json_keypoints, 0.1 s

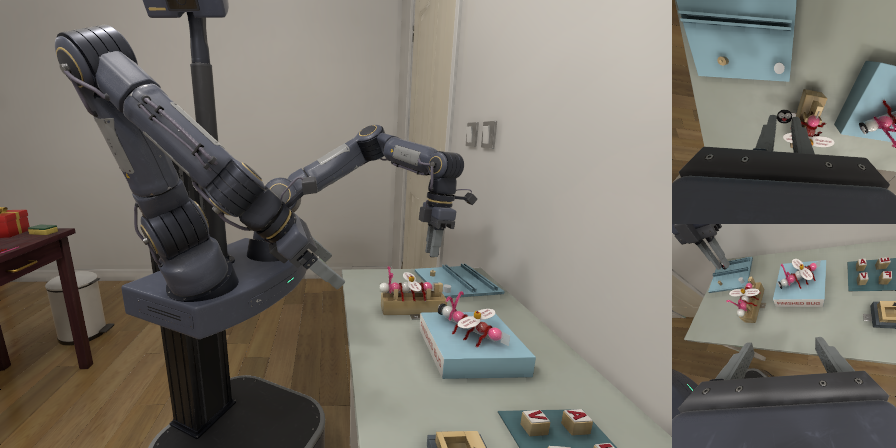R 424 -165 199, 47 54 -70, 65 -75 -15, 89. L 540 197 138, -7 -7 -100, 56 -83 2, 21. Base. Camera 710 -710 442, -43 86 -25, 89 45 0
{"right": {"points": [367.8, -229.5, 282.8, 388.7, -124.1, 206.5, 459.0, -205.8, 190.7]}, "left": {"points": [548.4, 205.4, 257.8, 551.3, 180.2, 138.8, 528.5, 214.2, 138.1]}, "base": [0.0, 0.0, 0.000]}

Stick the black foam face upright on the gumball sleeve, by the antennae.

{"right": {"points": [368.0, -229.4, 282.9, 389.0, -124.1, 206.5, 459.1, -205.8, 190.8]}, "left": {"points": [494.8, 158.6, 258.7, 521.5, 149.5, 140.4, 500.6, 182.4, 139.6]}}
